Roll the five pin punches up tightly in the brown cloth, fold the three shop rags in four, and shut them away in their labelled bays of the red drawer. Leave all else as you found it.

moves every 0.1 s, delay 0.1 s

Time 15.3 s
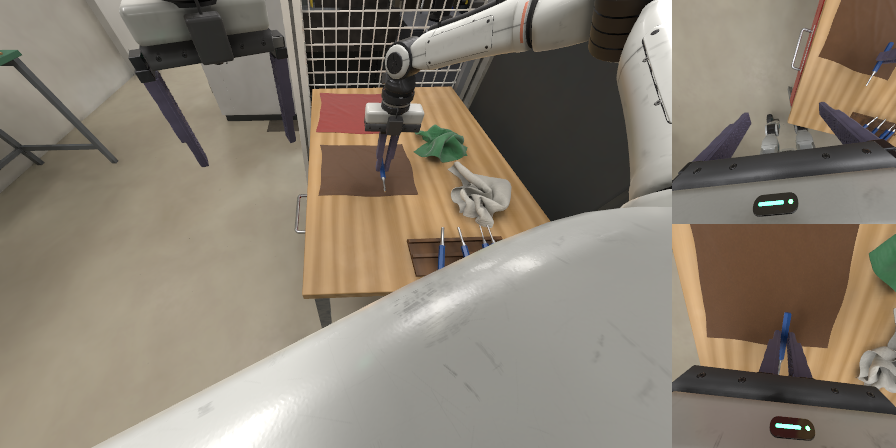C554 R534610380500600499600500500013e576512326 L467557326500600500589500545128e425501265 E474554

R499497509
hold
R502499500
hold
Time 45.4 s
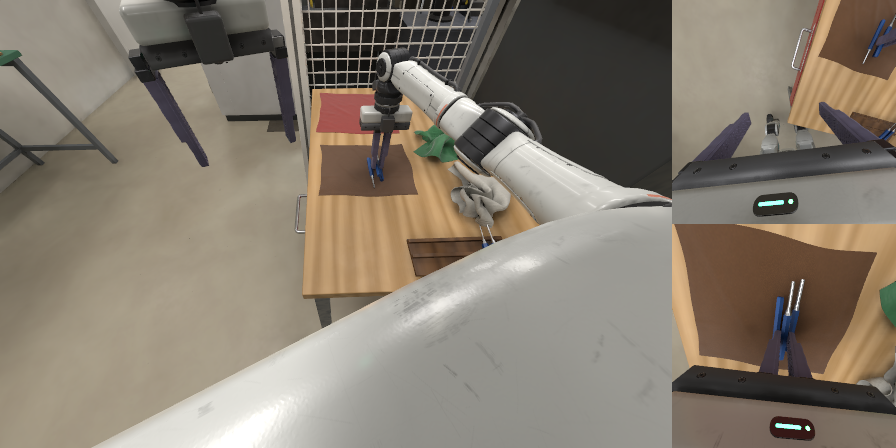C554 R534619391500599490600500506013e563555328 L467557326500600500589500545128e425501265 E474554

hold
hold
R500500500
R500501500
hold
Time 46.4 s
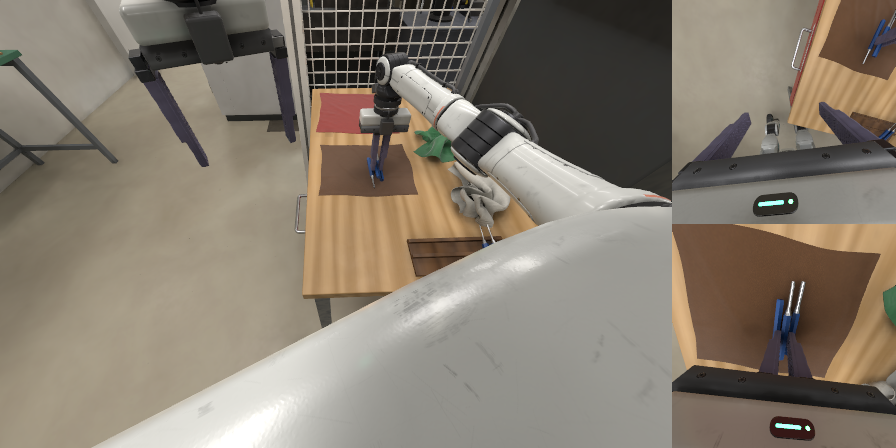C554 R534621391500600490600500506014e563555328 L467557326500600500589500545128e425501265 E474554

hold
hold
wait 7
R500497500
R500491499
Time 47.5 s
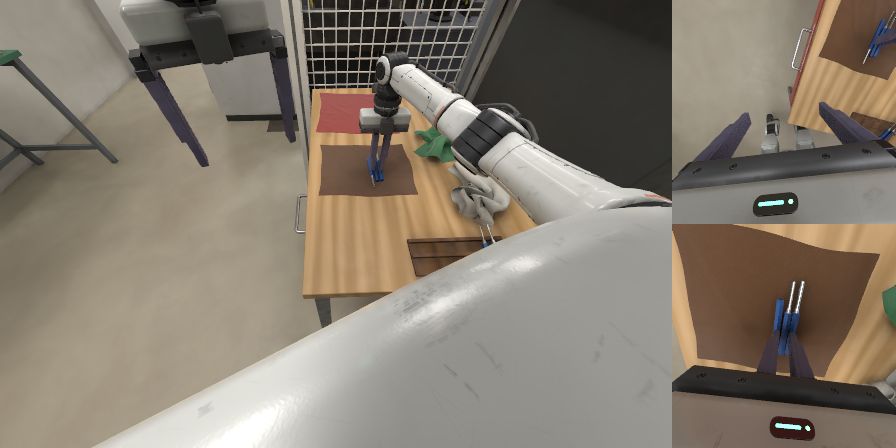C554 R534621391500600490600500506017e563555328 L467557326500600500589500545128e425501265 E474554

R500487498
R500486498
R501490499
R500495500
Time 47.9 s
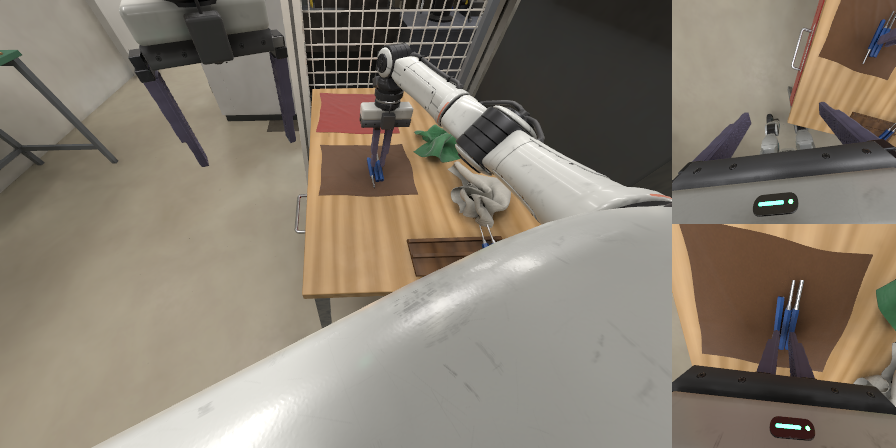C554 R534616390500600490600500506017e564554329 L467557326500600500589500545128e425501265 E474554

hold
hold
hold
R507500488501500500500
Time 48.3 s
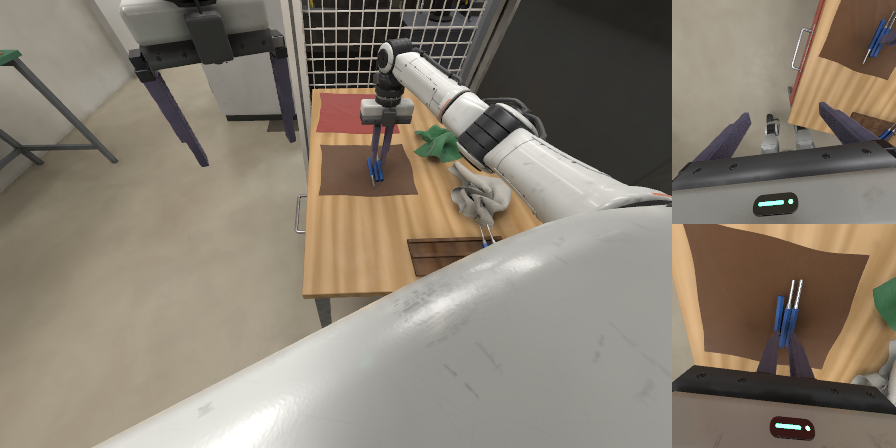C554 R534615390500600490600500506017e564553329 L467557326500600500589500545128e425501265 E474554

R515499476503500500500
R521498469504500500500
R522497465503500501500e552511479
R522497463503500501500e550504478
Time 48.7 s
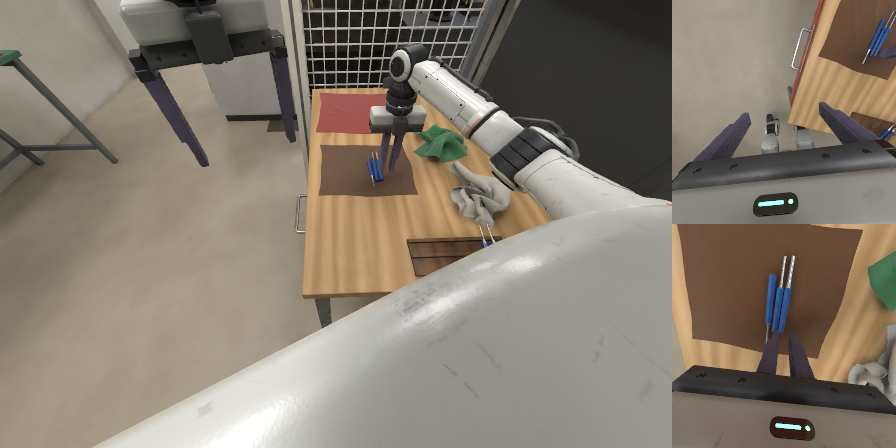C554 R540614380500600496600500506017e580560324 L467557326500600500589500545128e425501265 E474554

R523497463503500500500
R525498463502501500500
R527498462502501501500
R529498461502501501500
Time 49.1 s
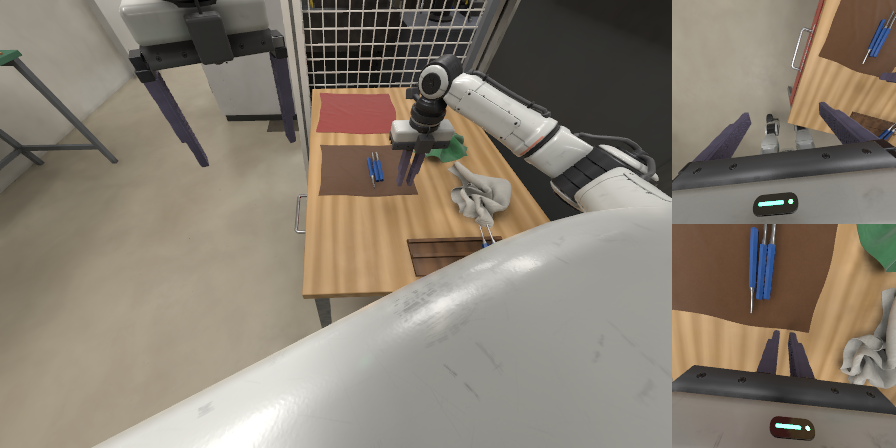C554 R551613364500600501600500505017e602560313 L467557326500600500589500545128e425501265 E474554

R530498461502501500500
R530498461502501500500
R530498461502502500500
R529498461502502500500
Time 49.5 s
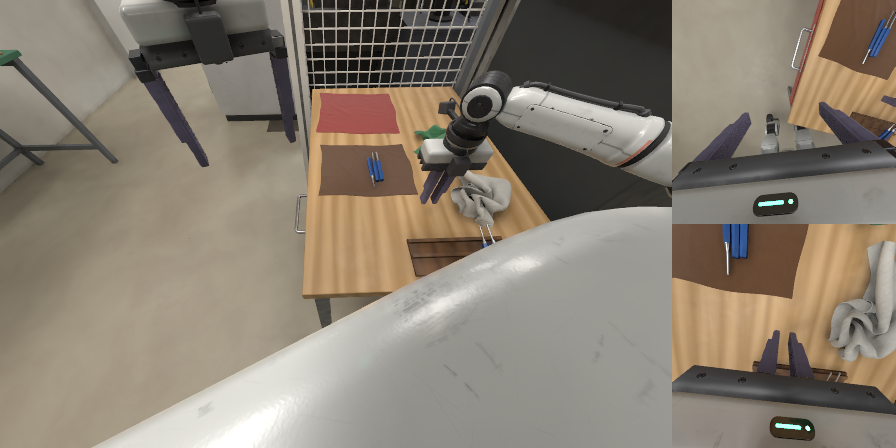C554 R564612347500600506600500504017e621546298 L467557326500600500589500545128e425501265 E474554

R529498461502501501500e514421461
R529498460502501501500
R530498461502501501500
R530498461502501500500
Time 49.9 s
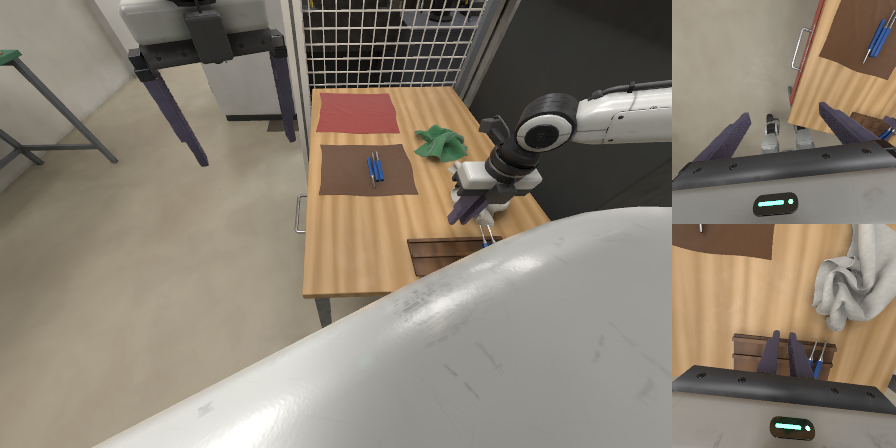C554 R577611330500599511600500502017e629513281 L467556326500600500589500545128e425501265 E474554

R529498462502501500500
R523501468501501500500
R514506478
R509510486
